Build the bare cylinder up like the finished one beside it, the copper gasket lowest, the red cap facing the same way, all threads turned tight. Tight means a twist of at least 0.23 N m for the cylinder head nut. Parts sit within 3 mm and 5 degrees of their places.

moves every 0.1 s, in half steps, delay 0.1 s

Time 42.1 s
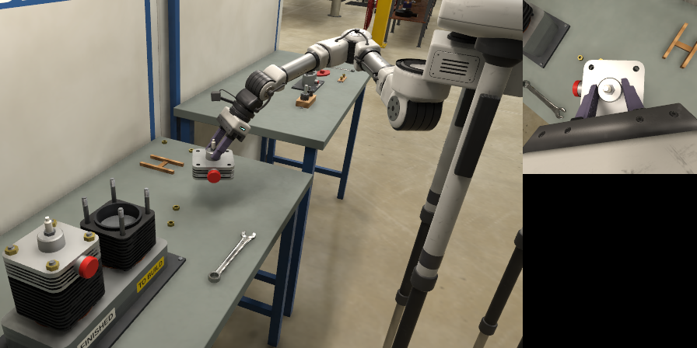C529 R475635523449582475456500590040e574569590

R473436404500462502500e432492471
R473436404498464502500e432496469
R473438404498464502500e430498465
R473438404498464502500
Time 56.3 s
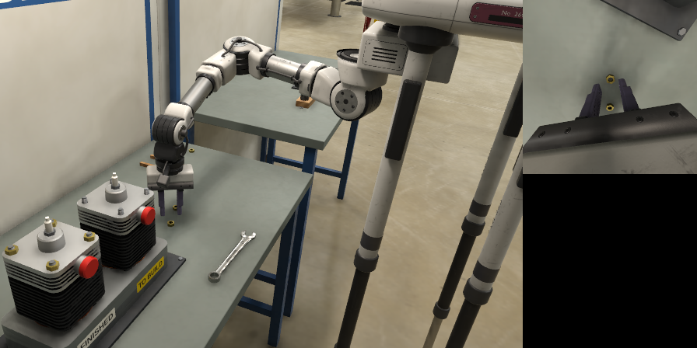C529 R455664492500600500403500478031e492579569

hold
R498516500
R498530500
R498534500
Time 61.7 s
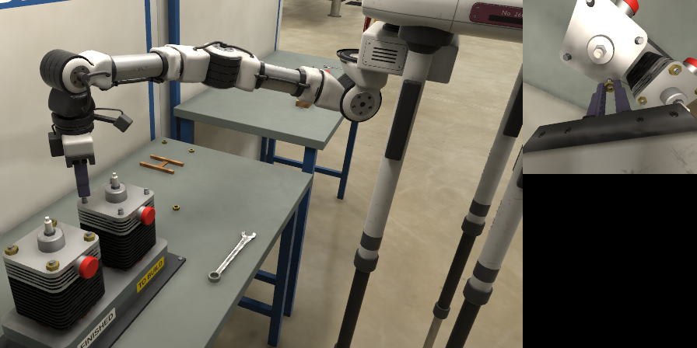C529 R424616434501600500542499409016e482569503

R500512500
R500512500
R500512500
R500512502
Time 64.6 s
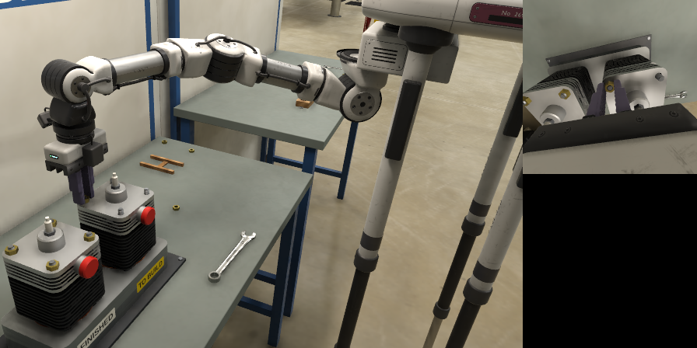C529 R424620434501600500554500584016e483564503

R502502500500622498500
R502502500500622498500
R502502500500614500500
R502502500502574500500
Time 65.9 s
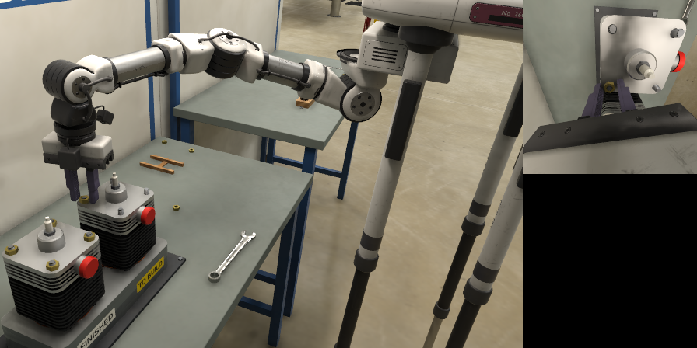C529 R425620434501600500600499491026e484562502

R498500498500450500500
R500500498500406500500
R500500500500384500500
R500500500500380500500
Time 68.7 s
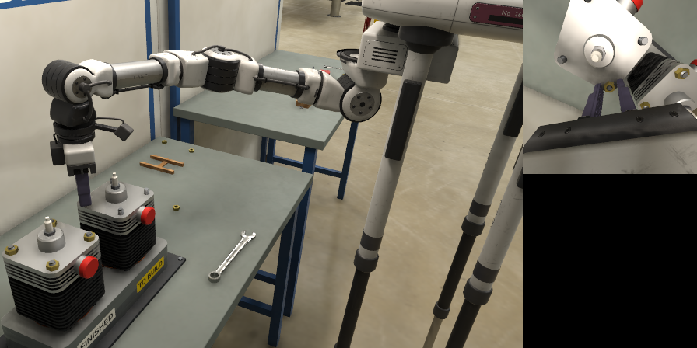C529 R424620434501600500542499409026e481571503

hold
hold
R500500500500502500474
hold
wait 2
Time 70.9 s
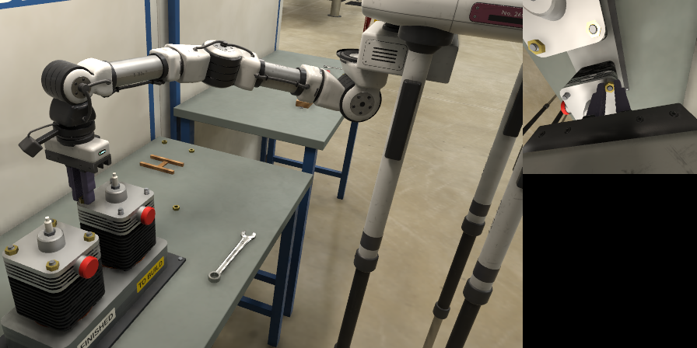C529 R424620434501600500418501557016e482568503

R502500500502622498500
R504500500500622498500
R504500500500622500500
R504500500500622500500
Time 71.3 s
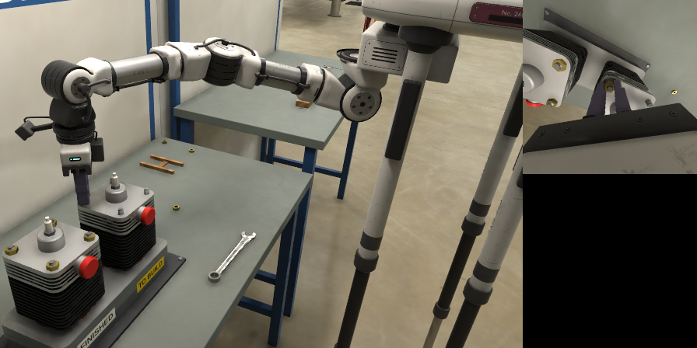C529 R424620434501600500481500598016e482567503

R504500500500622498500
R502500500500622498500
R502500498500622500500
R502500498500622500500
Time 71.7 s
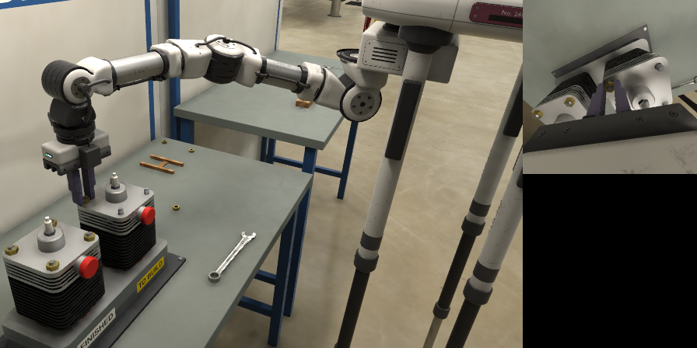C529 R424620434501600500571500570016e483565503

R502500498500622498500e506486494
R502500498500622498500
R502500498500596500500
R502500498500550500500
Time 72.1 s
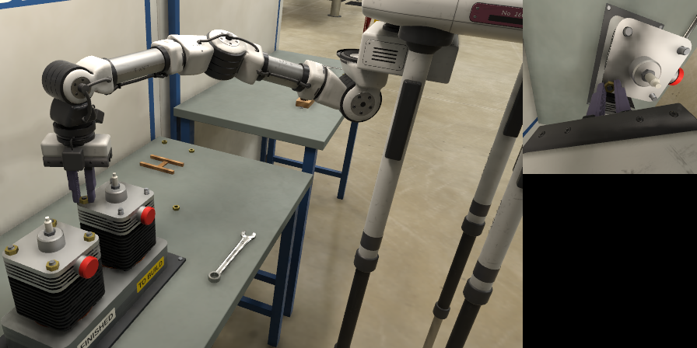C529 R424620434501600500600499497016e484562502

hold
hold
hold
R500500498500498500510
hold
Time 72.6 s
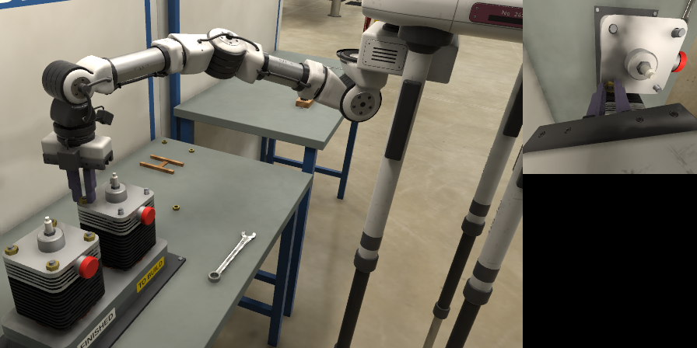C529 R424620434501600500600499490016e484562502

hold
hold
R500500500500474500500
R500500500500428500500
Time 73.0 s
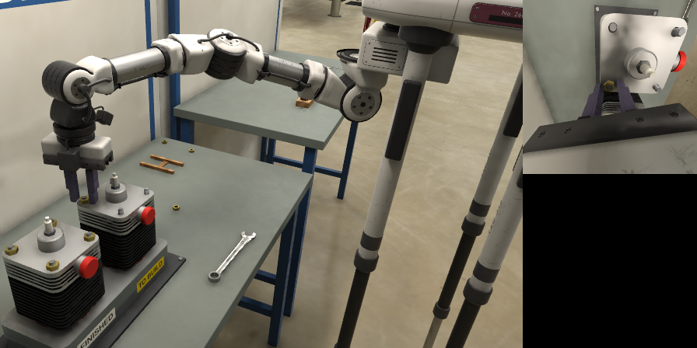C529 R424620434501600500600499497026e484562502

R500500500500392500500
R500502502500380500500
R500500500500378500500
R500500500500378500500
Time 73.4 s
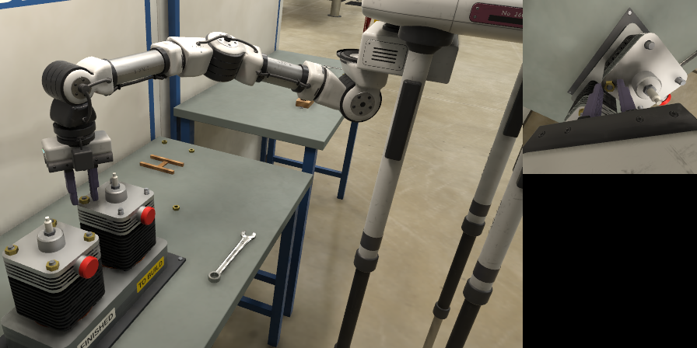C529 R424620434501600500571499570026e483564502

R500500500500378500500
R500500500500378500500
R500500500500378500500
R500500500500378500500
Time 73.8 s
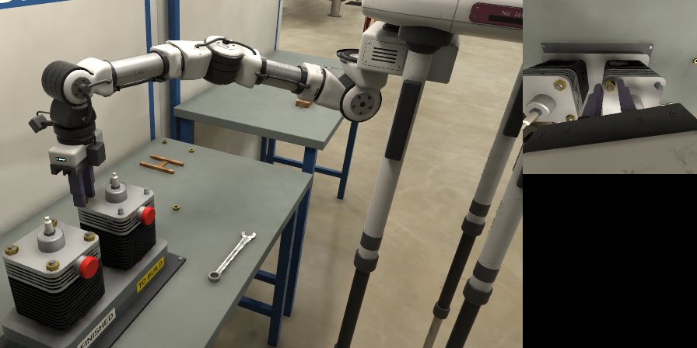C529 R424620434501600500492500600026e482566502

R500500500500378500500
R500500500500378500500
R500500502498378500500
R500500502498378500500
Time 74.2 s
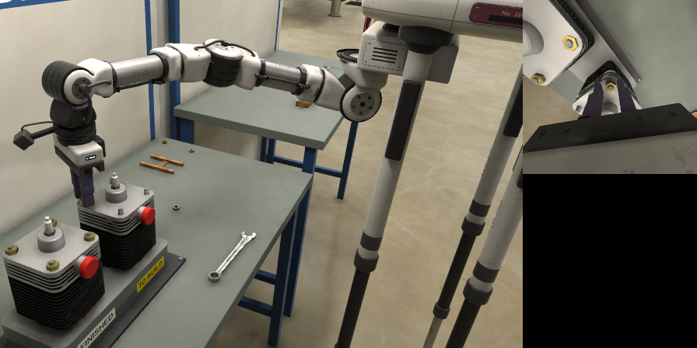C529 R424620434501600500418501558026e482568503

R500500500500378500500
R500500498500378500500
R500500498500378500500
R500500502500378500500
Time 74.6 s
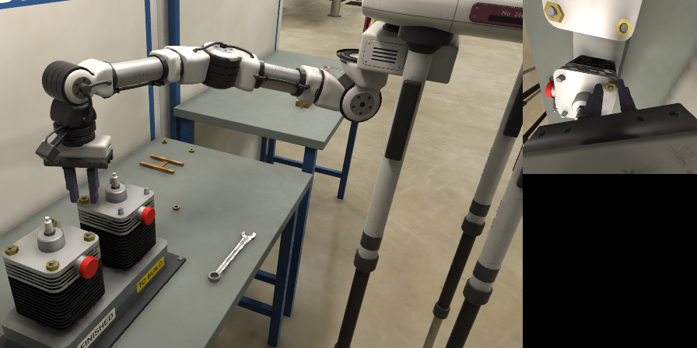C529 R424620434501600500403501475026e481569503

R500500502500378500500
R500500500500378500500
R500500498500378500500
R500500498500378500500
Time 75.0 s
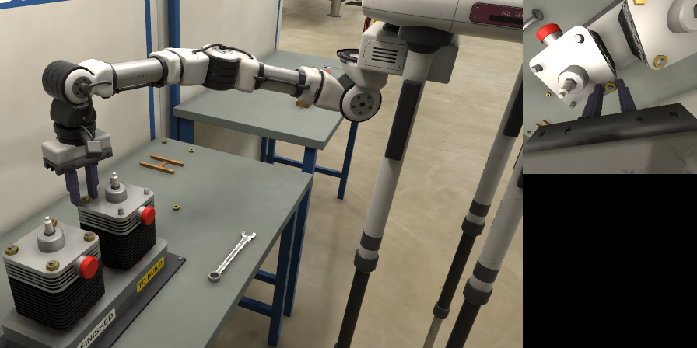C529 R424620434501600500457500410026e481570503

R500500500500378500500
R500500500500378500500
R500500500500404500500
R500500500500450498500
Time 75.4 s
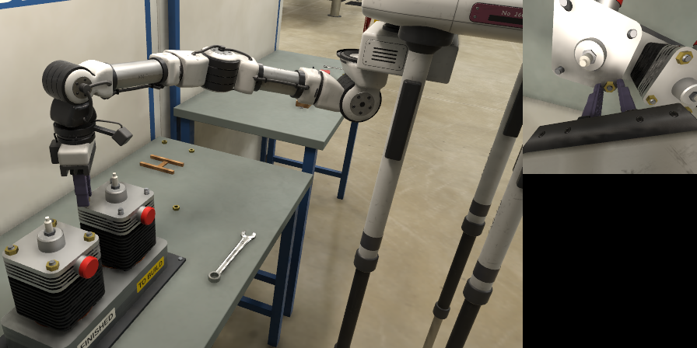C529 R424620434501600500536499407026e481571503

hold
R500500500500498500500
hold
hold
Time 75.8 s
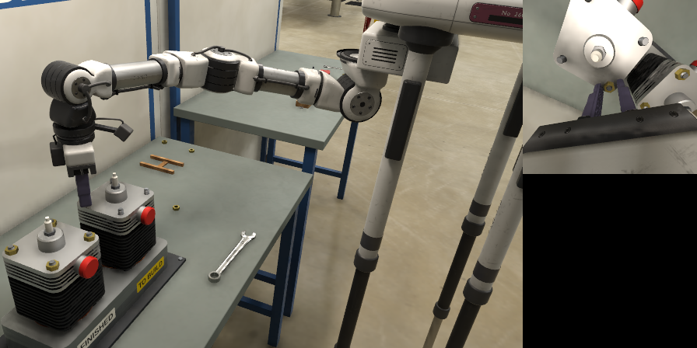C529 R424620434501600500542499409026e481572503

R500500500500502500474
hold
R500500500500500500500
hold
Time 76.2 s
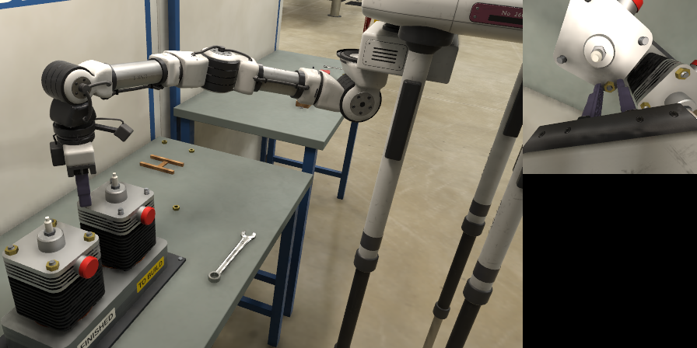C529 R424620434501600500542499409018e481572503

hold
hold
R500500500500526500500
R500500500500572500500
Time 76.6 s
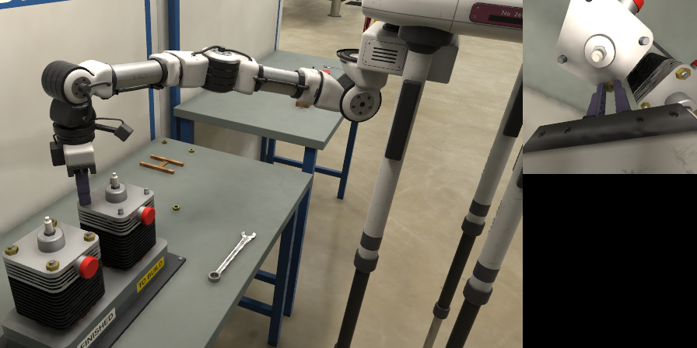C529 R424620434501600500536499407016e481572503

R500500500500608500500
R502500500500620500500
R502500500502622500500
R502500500502622500500
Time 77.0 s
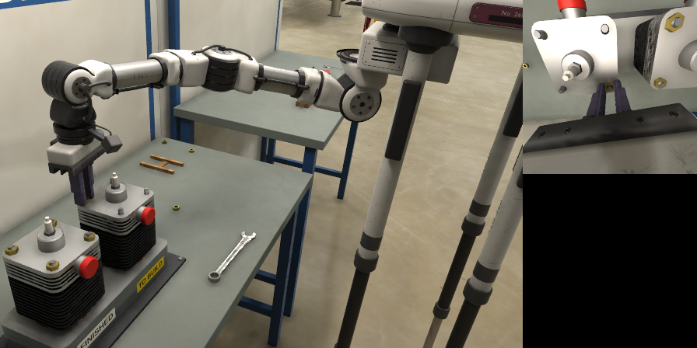C529 R424620434501600500457500409016e481571503

R502500500500622500500
R502500500500622500500
R502500500500622500500
R502500500500622500500
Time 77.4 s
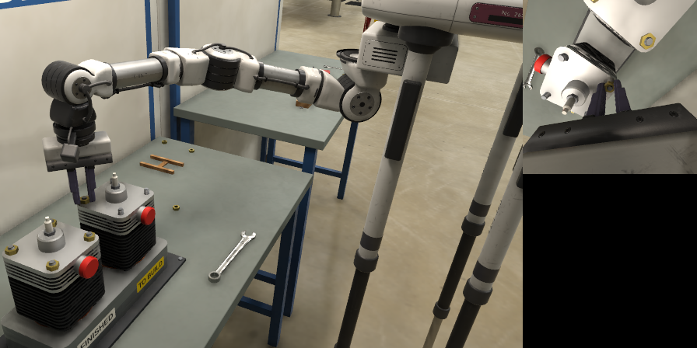C529 R424620434501600500403501474016e481570503

R502500500500622500500e500486496
R502500500500622500500
R502500500500622498500
R502500500502622498500
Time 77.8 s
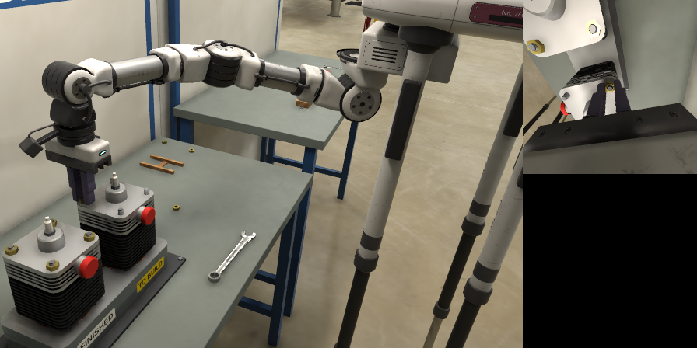C529 R424620434501600500418501558016e482568503

R502500500502622498500
R502500500500622500500
R502500500500622500500
R502500500500622500500
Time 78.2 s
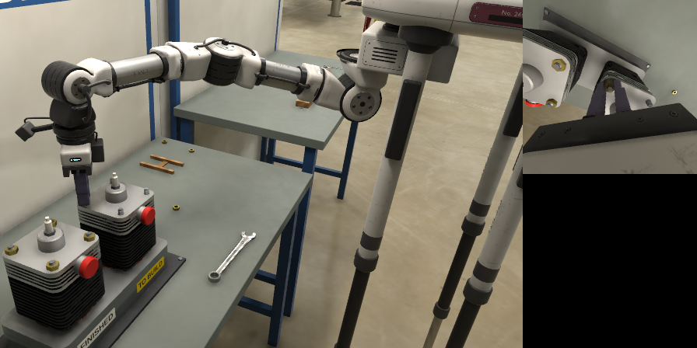C529 R424620434501600500491500600016e482566503

R502500500500622500500
R502500498500622498500
R502500498500622498500
R502500498500622500500
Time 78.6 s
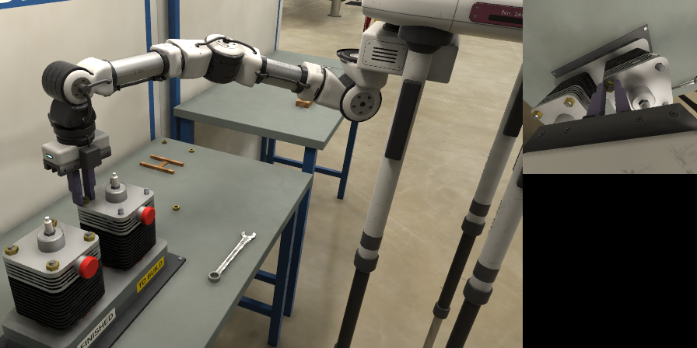C529 R424620434501600500571500571016e483565503

R502500498502622500500
R502500500502622498500
R502500498500596500500
R502500498500550500500
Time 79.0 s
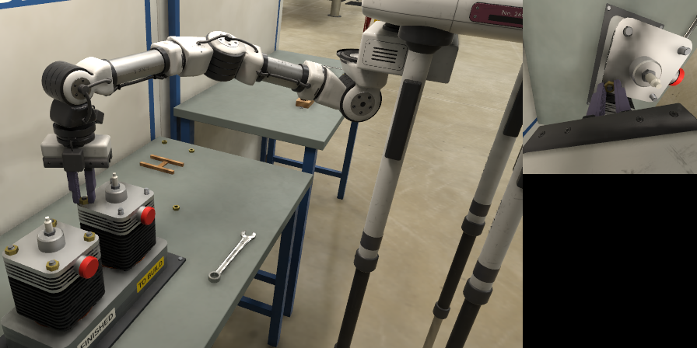C529 R424620434501600500600499497016e483563502

hold
hold
R502500498500500500510
hold
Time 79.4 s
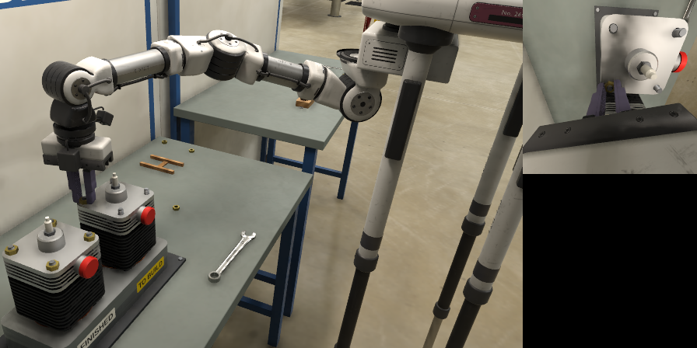C529 R424620434501600500600499490016e483563502

hold
hold
R498500502500492500500
R498500502500456500500
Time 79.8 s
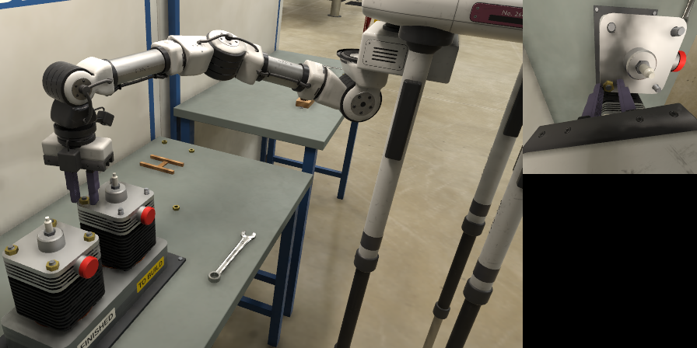C529 R425620434501600500600499492026e483563502

R500500500500416500500
R500500500500394500500
R500500500500390500500
R500500500500390500500
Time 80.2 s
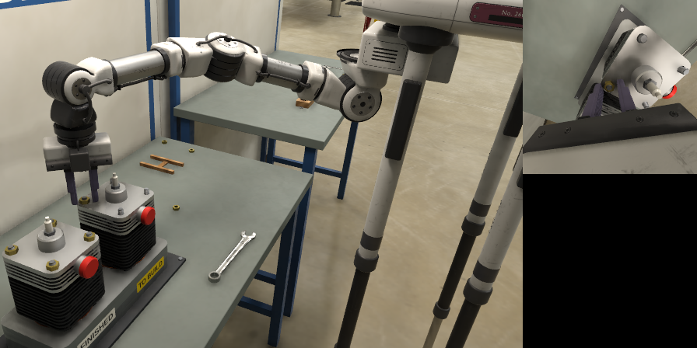C529 R424620434501600500583499556026e483564502

R500502500500390498500
R500500500500390500500
R500500500498390500500
R500500500498390500500
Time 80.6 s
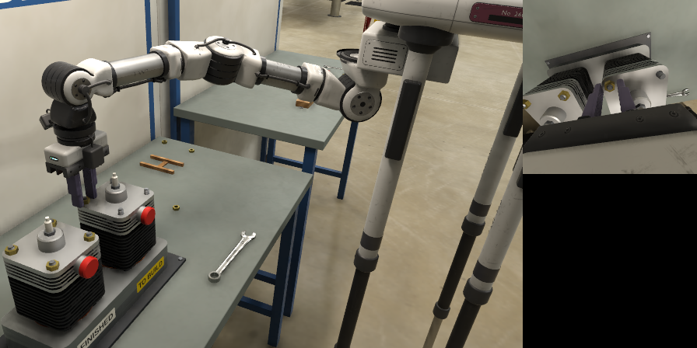C529 R424620434501600500519500598026e482566503

R500500500500390500500
R500500500500390500500
R500500500500392500500
R500500500500392500500
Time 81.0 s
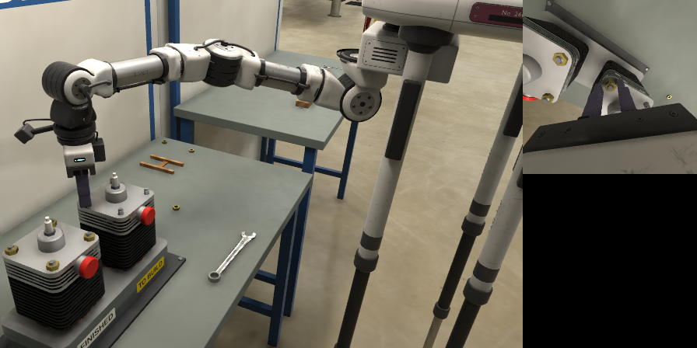C529 R424620434501600500444501583026e482568503

R500500500500390500500
R500500500500390500500
R500500500500398500500
R500500500500434500500
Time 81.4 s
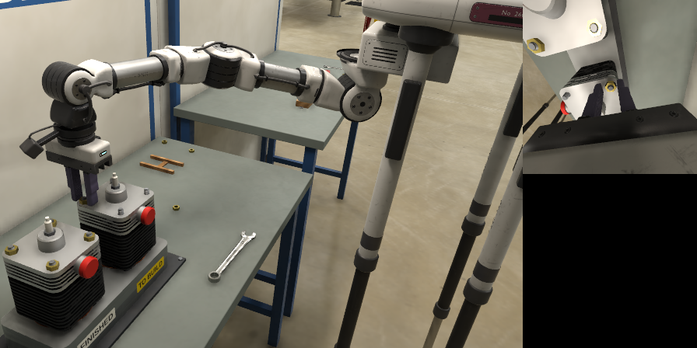C529 R424620434501600500402501521026e482569503

R500500500500474500500
hold
hold
R500500500500500500474
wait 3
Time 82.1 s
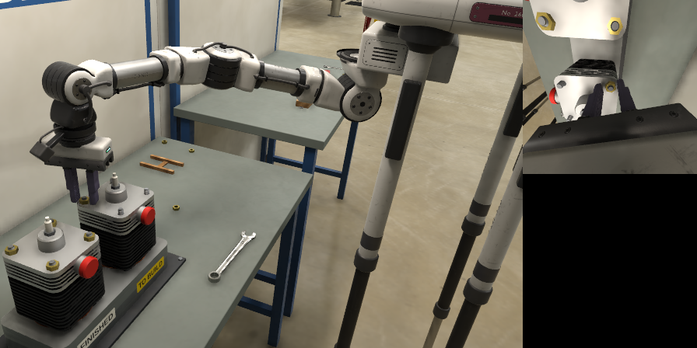C529 R424620434501600500400501509026e482569503

hold
hold
R502500500500508498500
R502500500500548498500
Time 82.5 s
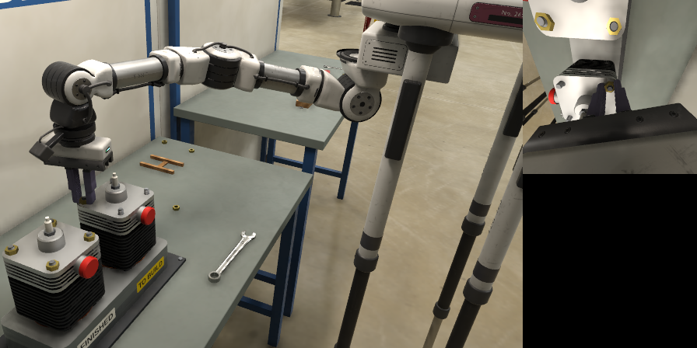C529 R424620434501600500400501509016e482569503

R502500500500592500500
R502500500500616500500
R502500500500622500500e504486500
R502500500500624500500
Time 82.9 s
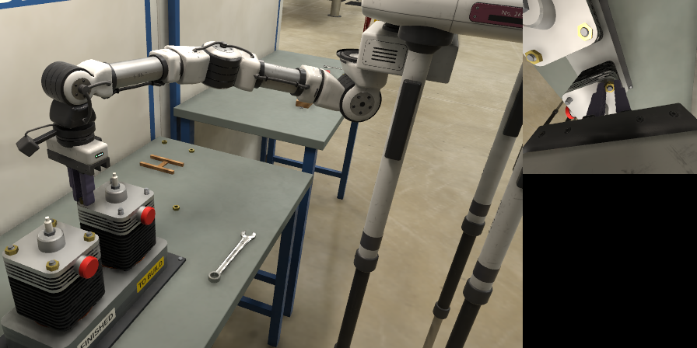C529 R424620434501600500419501559016e482568503

R502500500500624500500
R502500500500624500500
R502500500500624500500
R502500500500624500500
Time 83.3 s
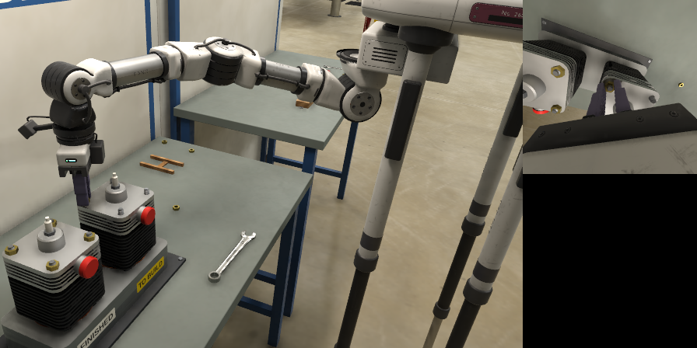C529 R424620434501600500504500600016e482566503

R502500498500622500500
R502500498500622500500
R502500498500618500500
R502500498500598498500
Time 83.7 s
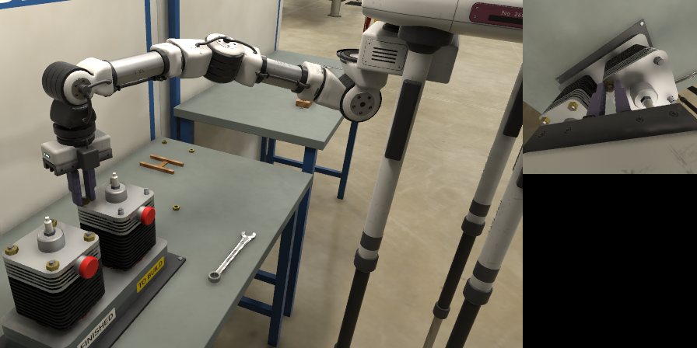C529 R424620434501600500579500561016e483564503

R502500498500572498500
R502500498500552500500
R502500498500538500500
R502500498500522500500
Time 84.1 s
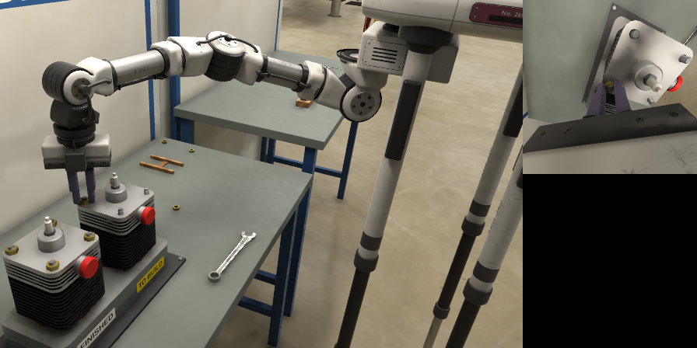C529 R424620434501600500599499516016e483563502

hold
hold
R502500498500500498516
hold
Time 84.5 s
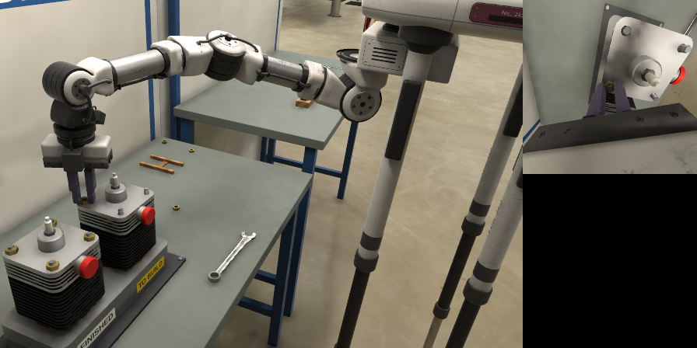C529 R424620434501600500599499510016e483563502

hold
R502500498500500500500
hold
hold
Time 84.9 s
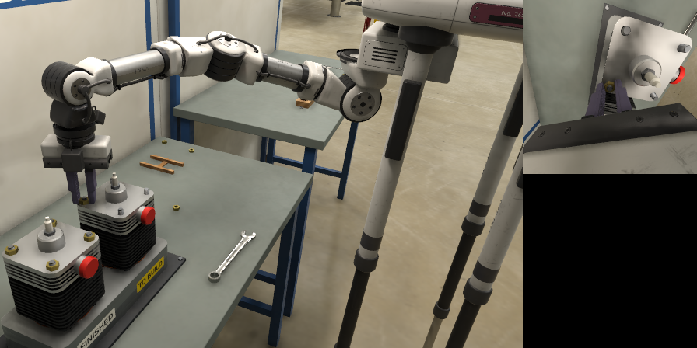C529 R425621434501600500600499510032e483563502

hold
hold
hold
R500476502500498500500
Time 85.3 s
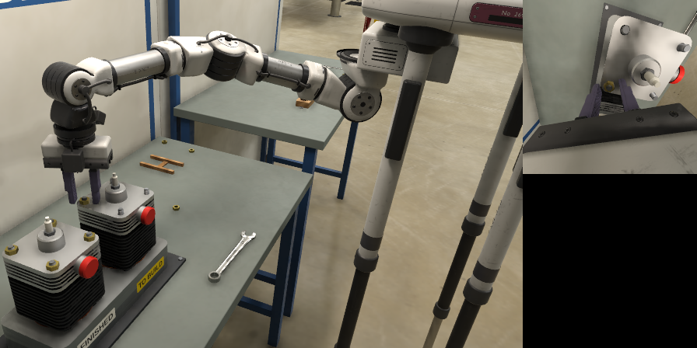C529 R424620434501600500600499510032e483563502

R502448506500490500500
R507420517500470500500
R514406531500450500500
R517402545500434500500
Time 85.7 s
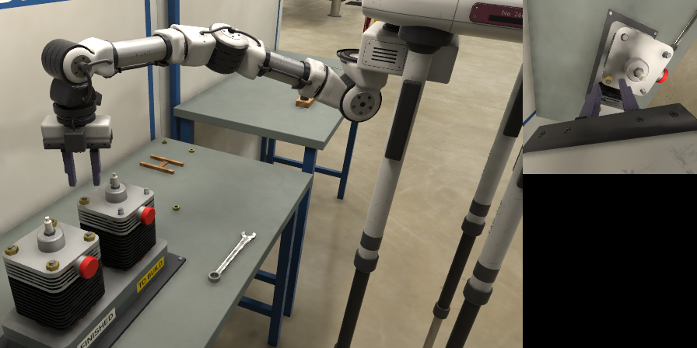C529 R426606437501600500596499529032e485556505

R520414554500424500500
R525454566500414500500
R532498577500408498500e498492602
R534540583500412498500e493522616
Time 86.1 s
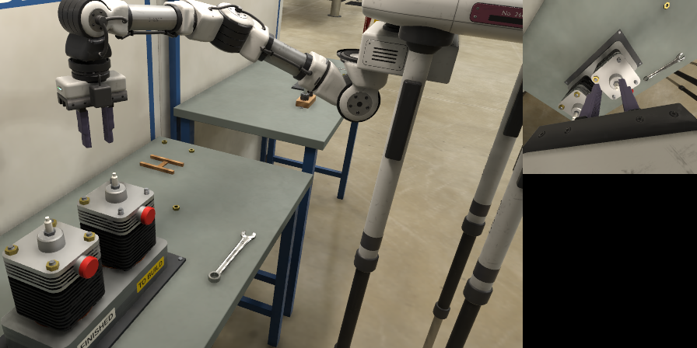C529 R430595448500600500569500573032e486550515

R534564581500418498500e495536612
R530578577500424500500
R531582573500430500500
R529586570500434498500
